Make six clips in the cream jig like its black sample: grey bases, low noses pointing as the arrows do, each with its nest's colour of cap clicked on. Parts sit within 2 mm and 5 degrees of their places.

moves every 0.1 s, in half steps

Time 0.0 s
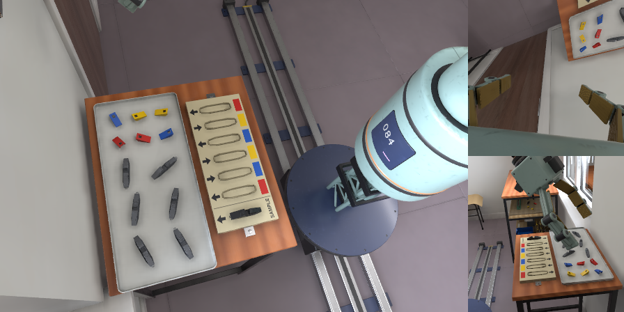C566 R470626403441580510479497402176e576456376

hold
B500502500
B500509500
B500518500
B500527500
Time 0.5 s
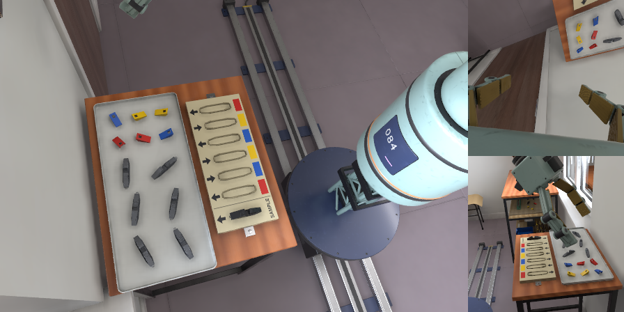C566 R472626398441580510479497402176e577456373

B500535500
B500542500
B500549500
B500555500
B500559500
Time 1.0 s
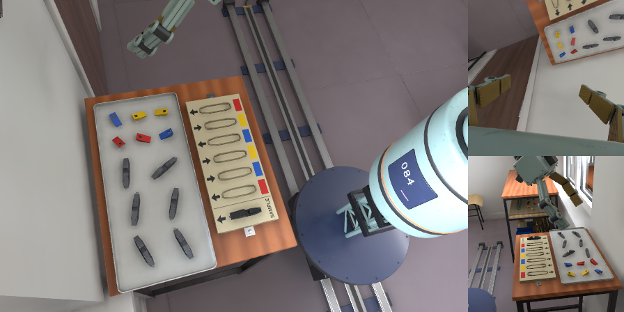C566 R478626373441580510479497402176e584456350

B500562500
B500564500
B500565501
B500565501
B500564500
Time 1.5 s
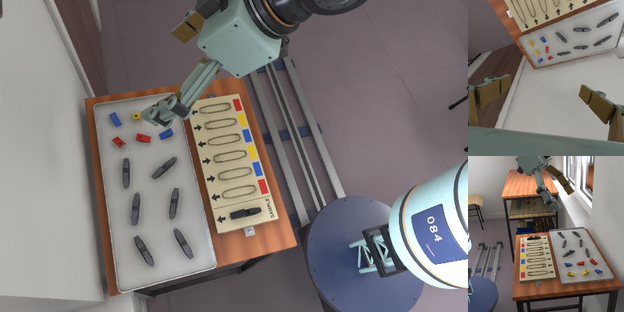C566 R487626338441580510479497402176e592456316

B500561500
B500557500
B500551500
B500546500
B500539500
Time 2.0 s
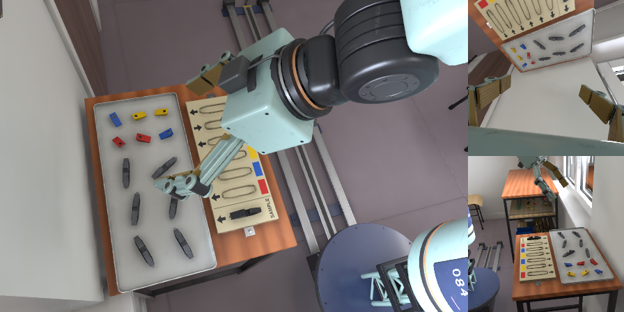C566 R495625311441580510479497402176e600455287

B500531500
B500523500
B500514500
hold
hold
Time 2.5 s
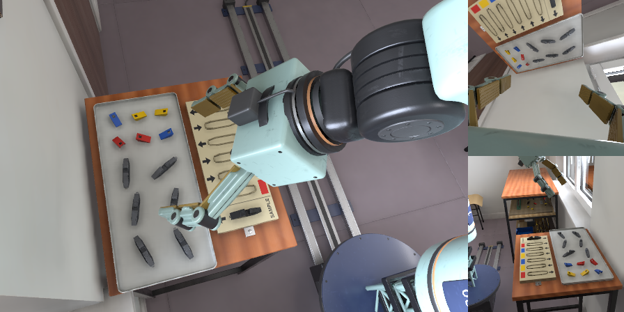C566 R497625302441580510479497402176e603455276

hold
hold
hold
hold
R500500498496506502460
R498498496488516505460
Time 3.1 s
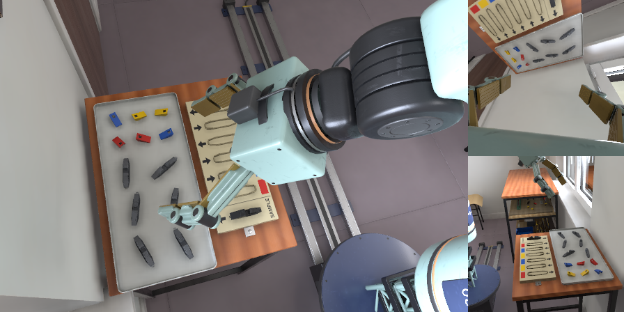C566 R497625302441580510478496403174e603456276

R493500490474536509460
R489502485461554514460
R487512481453568516460
R485522479447574517460
R485536477445576517460
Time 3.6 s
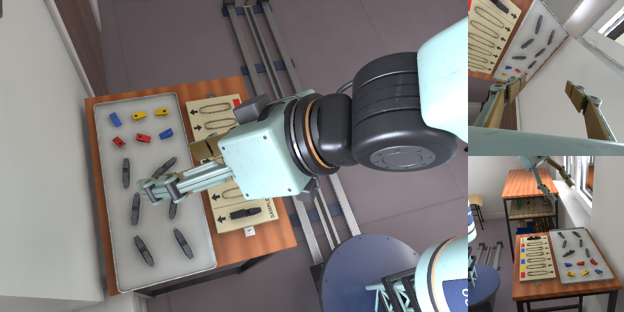C566 R494628298437577513436458436104e598458274

R485548479447578517460
R485558475449578519460
R483566475449580519460
R483572475451580519467
R483574473453580520500
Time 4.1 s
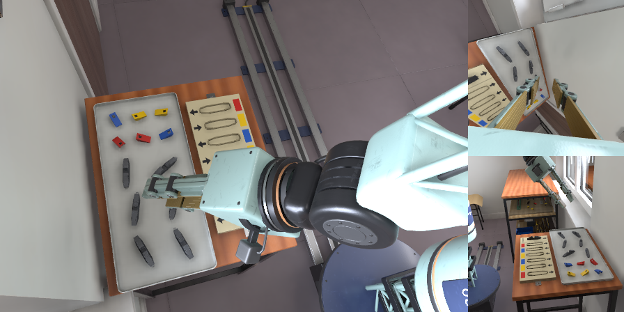C566 R490642292437575522426434512040e580469267

R483576473455582522500
R483574473457582526500
R480576471459582530500
R480574471464582534500
R480570471466580536500
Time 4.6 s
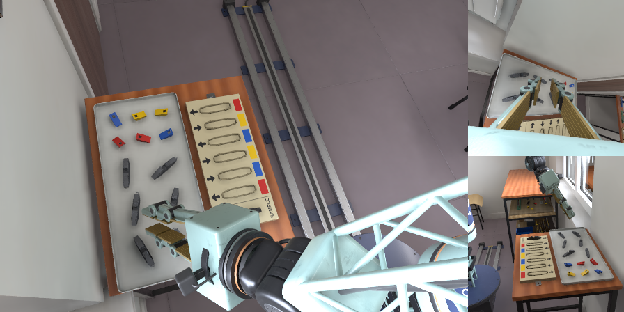C566 R484665284443572540489445583028e558489251

R480566469468580542500
R480560469470580546500
R480552469473578549500
R483540473476572549500
R485530475480562547500
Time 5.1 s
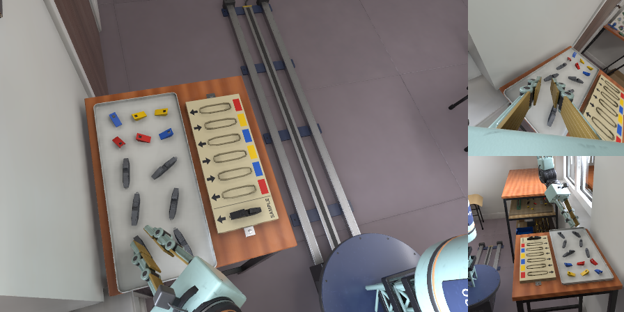C566 R479680277451563561567483572028e544511230

R489516483488540535500
R494506492495520518500
R498502498498508506500
hold
R498500500500498500500
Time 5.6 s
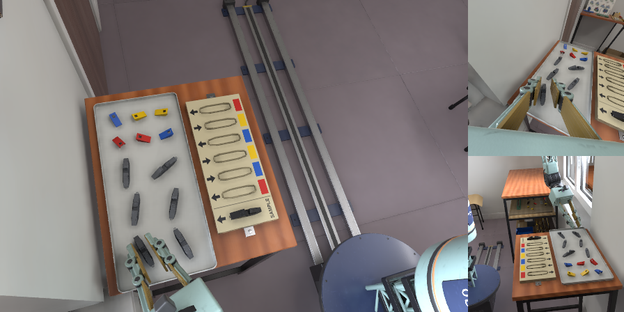C566 R478682274455559567583500556028e541517223

hold
hold
R496506502
R494514502498498500500
R496524502
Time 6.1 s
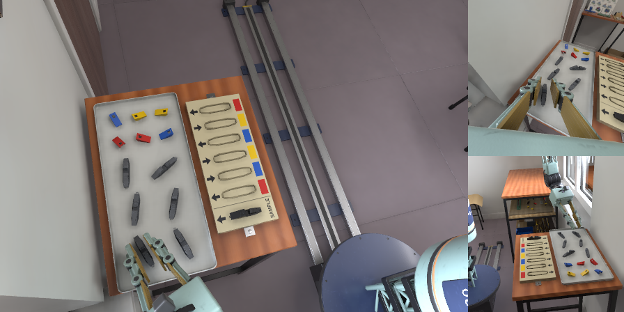C566 R477684275454559566582500557028e540518224

R498528500
R498530498
R500526500
R502518500
R500510500
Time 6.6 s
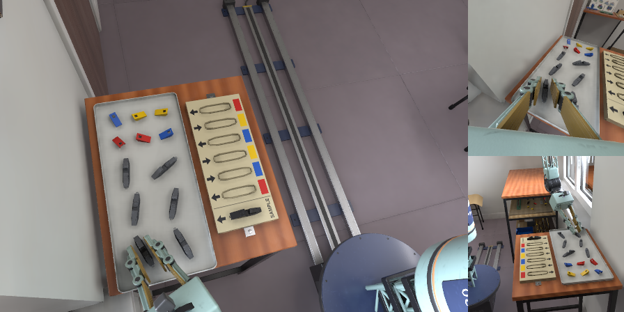C566 R477691275454559566582500557028e537525223

R500504500
hold
R500500500500500500472
hold
hold
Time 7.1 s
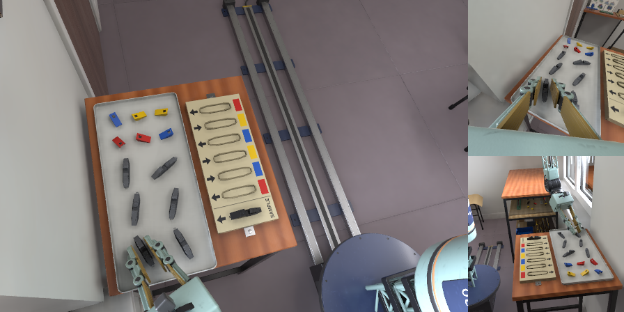C566 R477691275453559566582500557023e537525223

hold
hold
hold
hold
hold
R502484500
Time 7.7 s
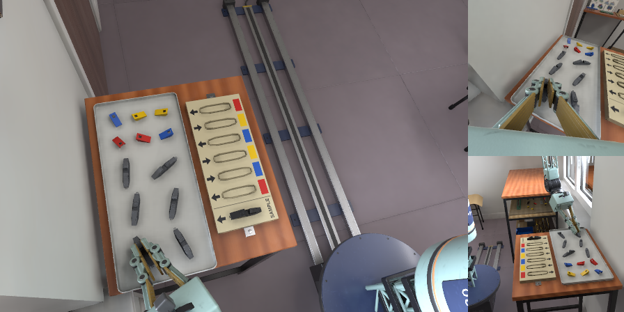C566 R477691275453559566582500558010e537525223

R502466502
R510454507498494500500
R519456517500488500500
R534468532500478500500
R546484546500470500500
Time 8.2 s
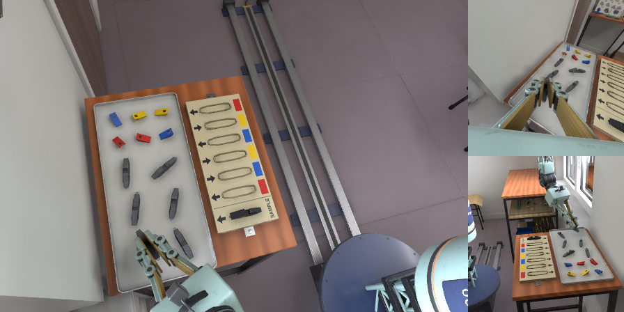C566 R481681278448559561576500565010e542514229

R555496553500464500500
R557500553500462500500
R557502553500462500500
R553504549500466502500
R546504546500468502500
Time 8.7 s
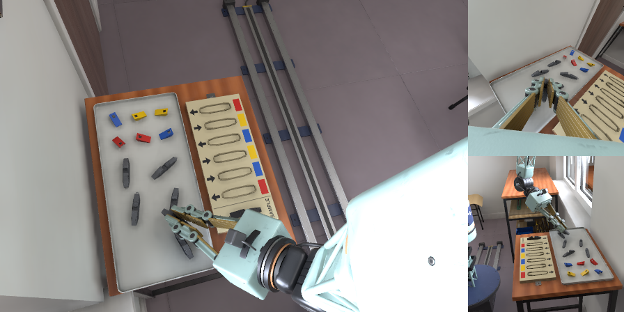C566 R496680292430559541550500586010e541513258

R542504544500468500500
R544502544498470500500
R542500540498470502500
R538502540498470502500
R538502540498470500500
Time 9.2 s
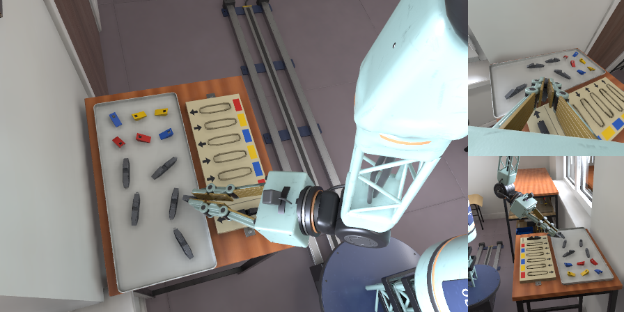C566 R507680303422559522526499596010e545516293

R538502540498470500500
R540502540498470500500
R538502542498470502500
R538504542496468500500
R540506544496468500500
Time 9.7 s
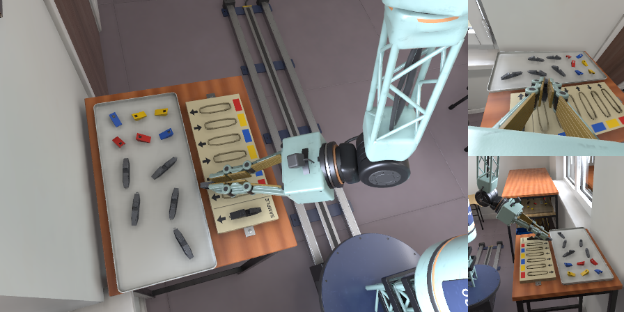C566 R518681313419559501501499600010e560517328

R542508544498468500500
R540512544498468500500
R538516542498470498500
R530518533500478498500
R515516517
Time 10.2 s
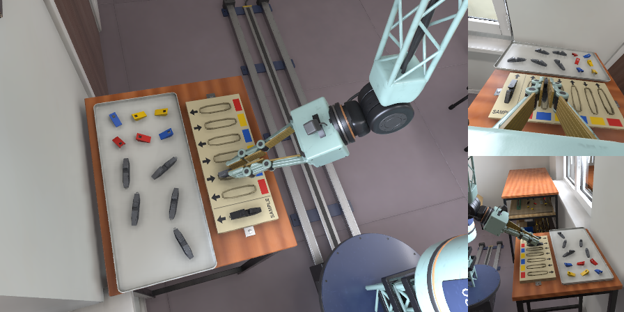C566 R527683323421558481477500597010e581518354

R502510506
hold
R500500500500500500500
hold
hold
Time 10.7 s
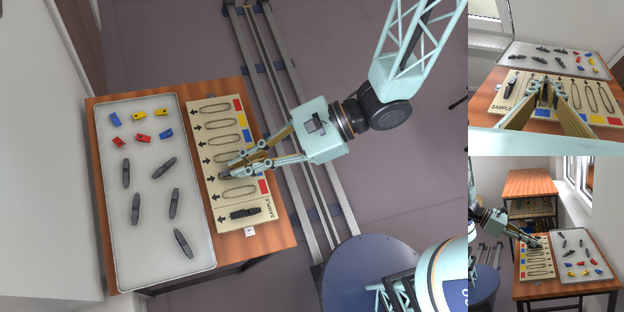C566 R528685324422559479474500597010e581519355

R498502500
R500506502
R500512502
R500514500
R500516498500502498500
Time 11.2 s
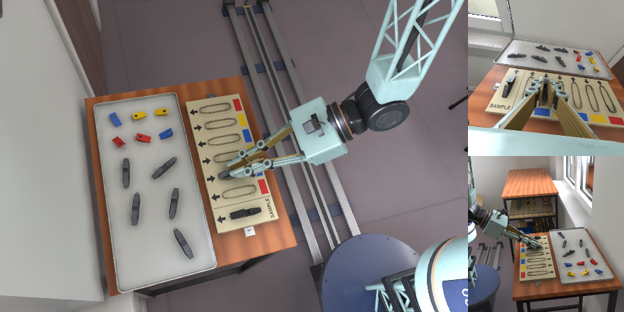C566 R528687324422559479474500597010e580521357

R500510500
R500506500500500500518
hold
hold
hold
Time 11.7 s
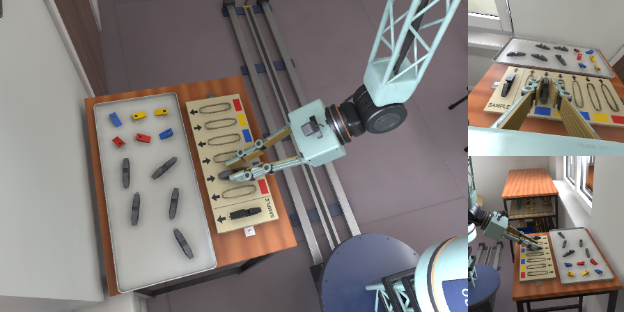C566 R528689324422559479475501597029e580523357

hold
hold
R500488500
R500478498502502500500
R495472490502508496500
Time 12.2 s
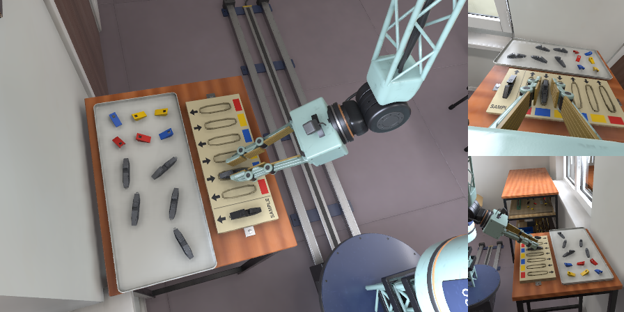C566 R528686324422559480475500597029e580520356

R485472481502514494500
R478480469503520490500
R476490463505526486500
R474494459505528486500
R474496461507528488500
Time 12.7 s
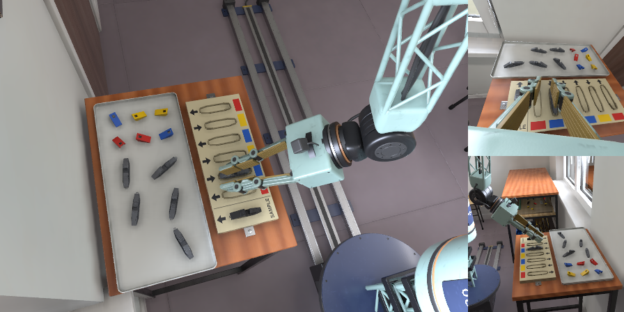C566 R522681315426567497496499600029e568509332

R474498463507528490500
R474500461509528490500
R476498461510526491500
R474498459510528493500
R476498461510530495500
